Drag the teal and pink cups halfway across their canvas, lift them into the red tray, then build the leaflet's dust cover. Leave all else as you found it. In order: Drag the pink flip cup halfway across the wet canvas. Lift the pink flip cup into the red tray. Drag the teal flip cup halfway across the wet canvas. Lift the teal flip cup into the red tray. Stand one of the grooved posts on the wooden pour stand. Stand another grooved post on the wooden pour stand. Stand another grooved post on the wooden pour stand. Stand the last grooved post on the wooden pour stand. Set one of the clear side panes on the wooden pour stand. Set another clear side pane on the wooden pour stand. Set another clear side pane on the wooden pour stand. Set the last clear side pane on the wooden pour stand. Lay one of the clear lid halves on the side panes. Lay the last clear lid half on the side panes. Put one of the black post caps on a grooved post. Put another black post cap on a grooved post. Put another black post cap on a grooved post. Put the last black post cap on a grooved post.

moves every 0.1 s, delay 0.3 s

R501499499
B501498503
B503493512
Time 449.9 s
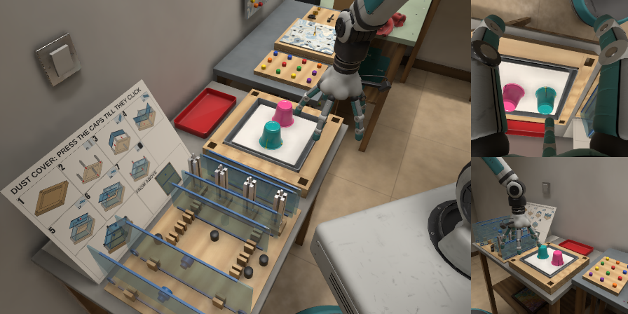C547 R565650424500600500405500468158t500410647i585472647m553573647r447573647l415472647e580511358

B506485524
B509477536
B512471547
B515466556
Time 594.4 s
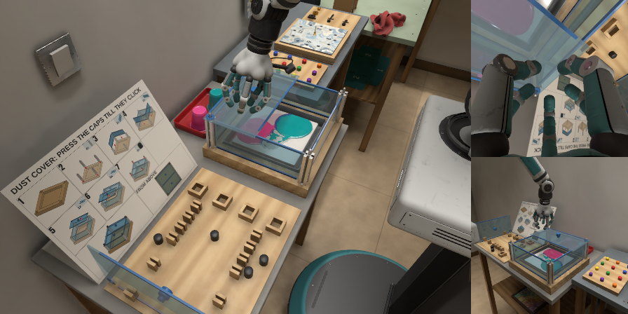C547 R503646425475593475428464440046t500469647i529491647m518525647r482525647l471490647e576514398

R488509461485511500500
R488509461485511500500
R489509461485511499500
R488508461484510499500
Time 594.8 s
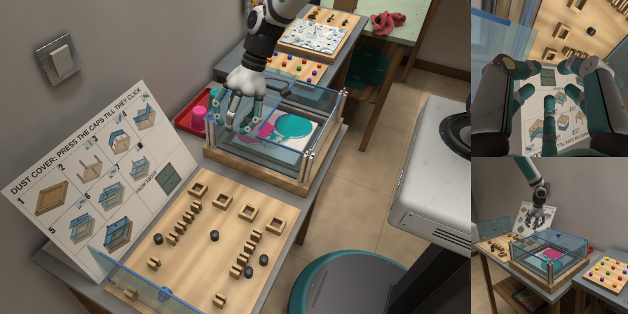C547 R497650408469586460420454462046t500469647i529491647m518525647r482525647l471490647e571516397

R488509461484510498500
R488509461484510498500
R489509461484509498500
R489509461484509497500
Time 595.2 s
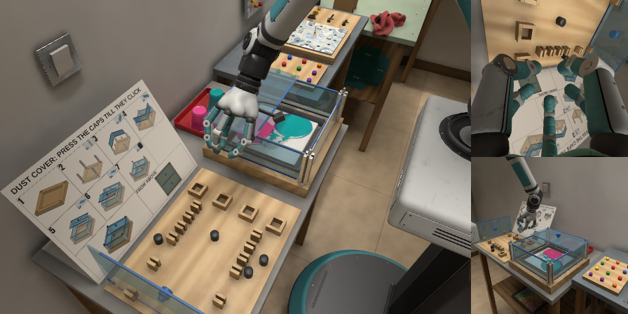C547 R492654391464577447414450486046t500469647i529491647m518525647r482525647l471490647e565520396

R488509461484508496500
R488509460483508496500
R488509461483508496500
R488510461483507496500
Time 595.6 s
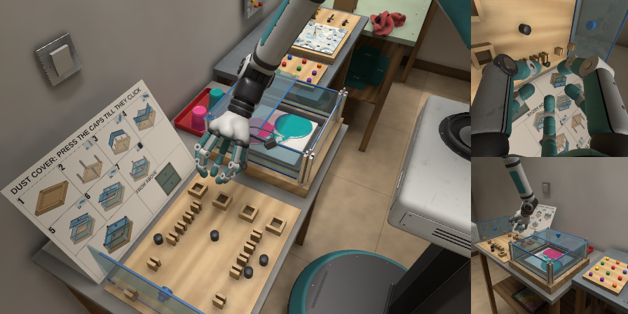C547 R487657375461567436412454506046t500469647i529491647m518525647r482525647l471490647e557527394

R489511461483507496500
R489513461483507495500
R488514461483506495500
R488516460483505495500
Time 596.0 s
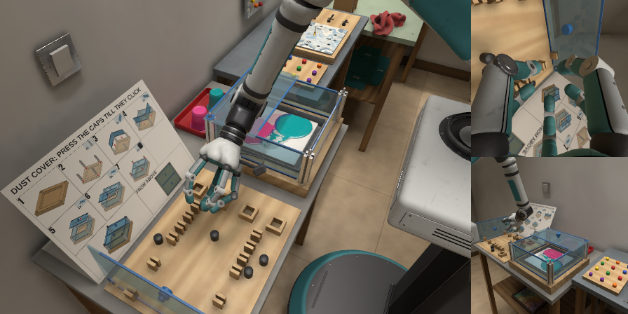C547 R481661358457552426411464526046t500469647i529491647m518525647r482525647l471490647e548536390

R488517460483505494500
R488517460483504494500
R489515463484503494500
R491513467486503495500
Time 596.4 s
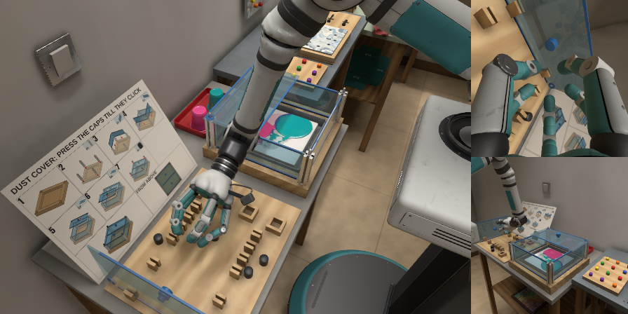C547 R474669338455535418411483542046t500469647i529491647m518525647r482525647l471490647e538549384

R493510475489502496500
R496507483492501497500
R498503491495501498500
hold
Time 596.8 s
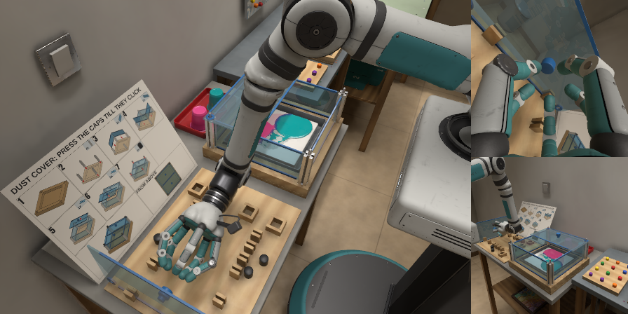C547 R470674325454522414411498546046t500469647i529491647m518525647r482525647l471490647e531562376

hold
hold
hold
hold
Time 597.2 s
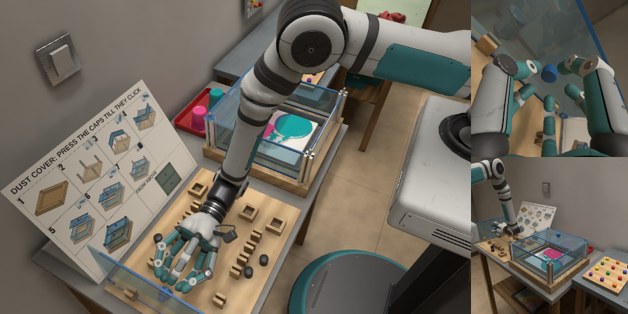C547 R469675324454521414412500547046t500469647i529491647m518525647r482525647l471490647e530565375

hold
hold
R500499498t500504500i496501500m498497500r502497500l503501500
R498500494t500506500i495502500m497496500r503496500l505502500
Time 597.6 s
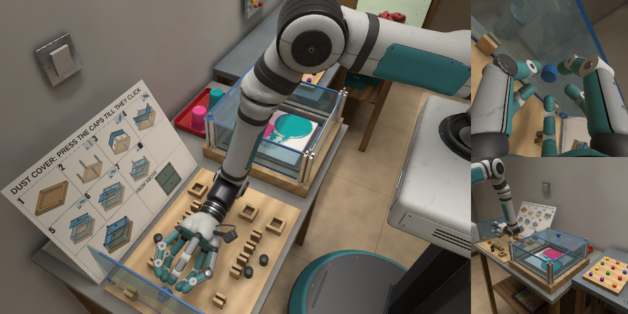C547 R469675324454521414412500547046t500469647i529491647m518525647r482525647l471490647e530565375

R496501490t500506500i495502500m497496500r503496500
R494502488t500506500i494502500m497496500r503496500l505502500
R494501489t500506500i494502500m497496500r503496500l505502500
R497500492t500506500i494502500m497496500r503496500l505502500
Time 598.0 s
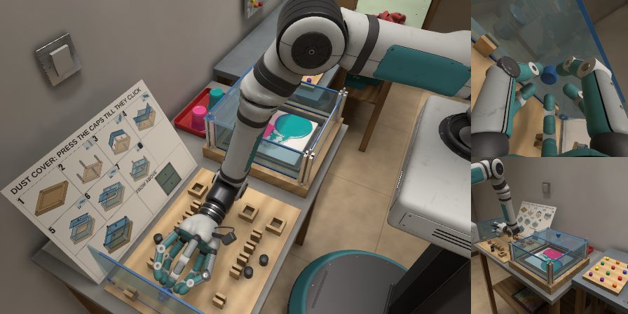C547 R468675321454521414412500547037t500474647i525492647m516522647r484522647l475492647e530566373

R500500496t500506500i494502500m497495500r504495500l505502500
Rt500500499m497495500r504495500l505502500
Ri499500499m497495499r504495499l506502499
R500499500t500503499i496501498m499498499r502498499l502500499
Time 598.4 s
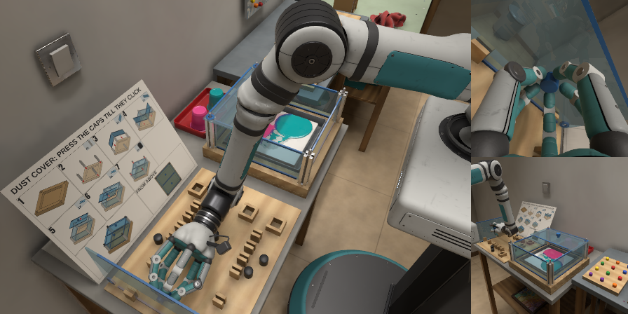C547 R466676318454521414412500547025t500481647i519494648m512518647r487517647l480494647e530567370

Rt500513495i483505491m491488492r509488492l514504492
Rt500520490i473509483m485480484r515480484l523508484
Rt500519489i472509482m484479483r516479482l524508483
Rl523508484
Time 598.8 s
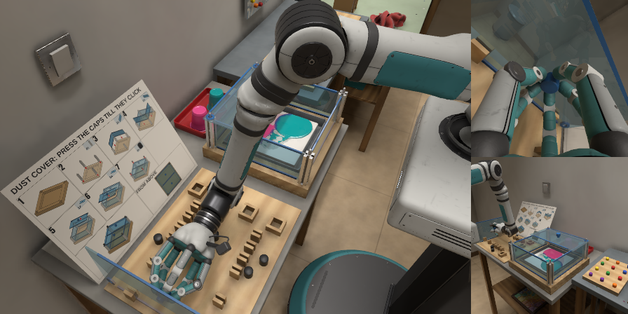C547 R466676318454521414412500547021t500482647i519494647m512516647r489515647l483494647e530567370

Rr515479483
Rl523508485
hold
R501496501
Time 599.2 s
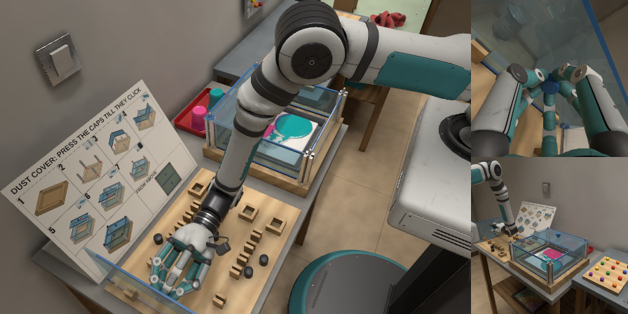C547 R466676317454520414412500547020t500483646i518495647m511516646r490514646l484495646e530567370

R501493501
R502485501t500519488i472509481m485477482r517478481l524508483
R502476501t500521486i470510478m483475479r519476478l527510480
R501465501t500523485i467511475m482472477r521474476l530511478
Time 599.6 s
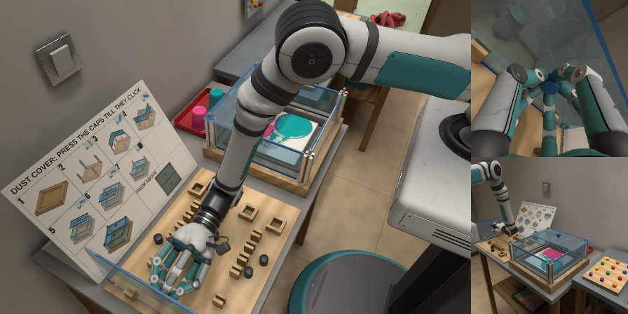C547 R466675318454521414412500547020t500483646i518495647m510516646r489514647l484495646e530566370

R502457501t500524484i466511474m481471475r521472474l531511476
R503451503501500500500t500522486i468510477m482473478r520475477l528510480
R505448505501500498500t500518489i472509481m485477482r517478482l523508484
R509451511501501495500t500521487i470510478m483474479r519476479l526509481
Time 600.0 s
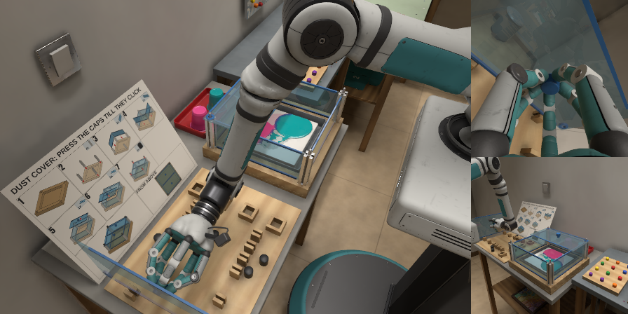C547 R466662318454521414412500547019t500484646i518495647m511516646r489514646l484495646e533554370

R514457519501501491500t500523485i467511475m482472476r520474476l529510478
R520463527502502487500t500524484i465511473m481471475r521473474l530511477
R523467533503503484500
R526469536504503483500
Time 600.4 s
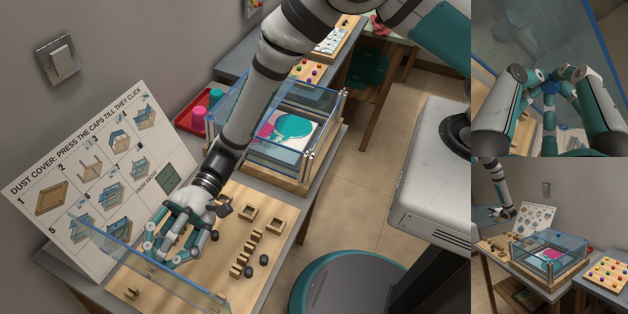C547 R469643322454526415413506549019t500484646i518495647m511516646r489514646l484495646e544535372

R526469536504504483500r521473475
R526471536504504482500
R526474536504505482500
R526480537504506483500
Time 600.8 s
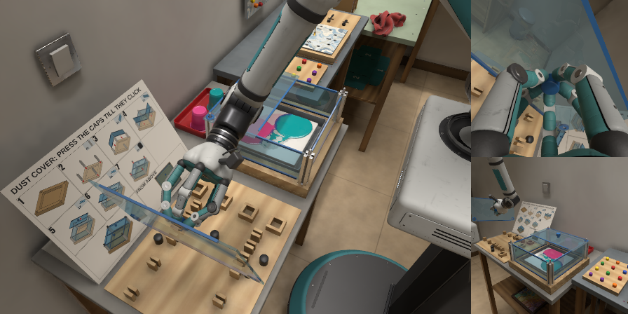C547 R480630337458541419419523554019t500484646i518495647m511516646r490514646l484495646e560518377

R526486537504506483500
R526492537505506483500
R525496537505507483500
R525498536506507484500
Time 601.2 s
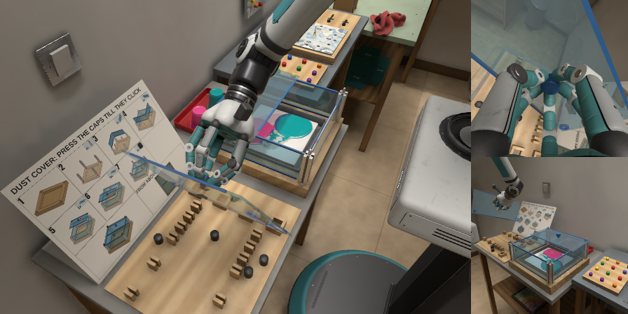C547 R492621355465558426434540563019t500484646i518495647m511516646r490514646l484495646e576509379

R526499536506508484500
R526499537506508484500i466512473l529511478
R526499537506509484500
R526498537506509485500
